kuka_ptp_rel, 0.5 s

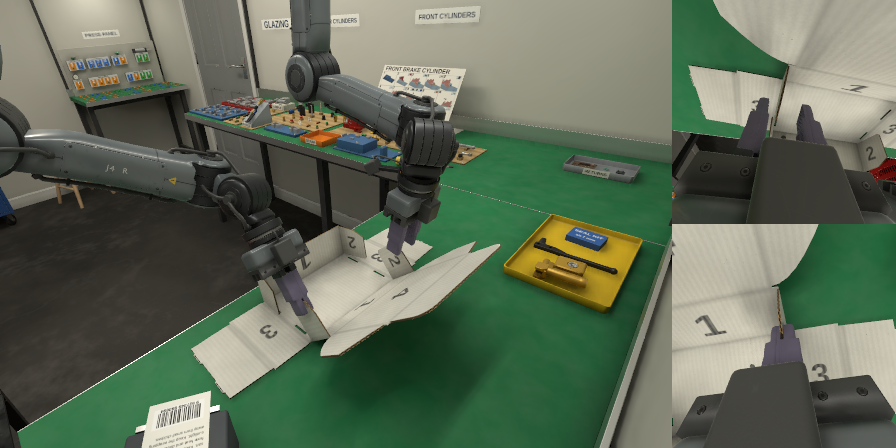R joints -6 20 -74 90 53 -45 30, 273 -68 76, 58 -1 -82, -3 -100 0, 2. L joints -7 -5 -1 90 -48 -97 48, 315 154 110, -20 1 -98, -2 -100 0, 35. Torso joints 699. Base. Camera 651 -334 498, -63 59 -50, 71 70 -6

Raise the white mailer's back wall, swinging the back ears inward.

R: PTP_REL {A1 -0.54, A2 -0.66, A3 -1.38, A4 -1.78, A5 3.05, A6 3.51, A7 -0.53}
R: GRIP(0.0)
L: PTP_REL {A1 0.74, A2 3.83, A3 -3.82, A4 -4.85, A5 1.83, A6 6.17, A7 1.77}
L: GRIP(0.0)
